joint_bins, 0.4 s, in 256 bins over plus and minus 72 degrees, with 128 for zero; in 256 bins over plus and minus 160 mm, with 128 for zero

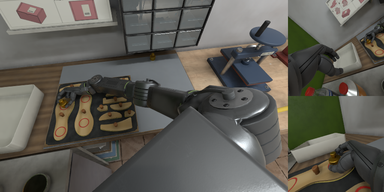R joints 48 8 -55 38 133 -40 -41, 617 49 44, -19 86 -48, 92 33 23, 31, tips 12 16 104, 20 58 105, 5 60 105, -9 36 47, -18 35 43. L joints 36 122 -48 140 57 -14 49, 400 340 282, 33 -9 -94, -91 24 -34, 30, tips 13 -18 105, 20 -61 106, 6 -61 106, -8 -34 55, -18 -33 50. Torso joints 843. Base. Head -40 56. Camera 107 -44 601, 43 -36 -83, -64 -77 0

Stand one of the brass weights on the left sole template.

128 128 128 128 128 128 128 119 127 115 130 129 135 129 128 137 130 128 128 128 128 128 128 128 128 128 128 128 128 128 96 128 128 128 128 128 128 128 128 128 128 128 128 128 128 128 128 128 128 128 128 128
